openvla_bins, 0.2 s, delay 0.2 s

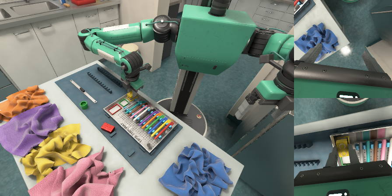R -79 -27 769, -8 57 82, 71 61 -35, 27. L 344 52 450, -4 68 73, 100 1 5, 110. Base. Camera 598, 5 -68 -73

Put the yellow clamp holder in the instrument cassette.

128 129 129 128 128 128 0 128 128 128 128 128 128 255 128 128 128
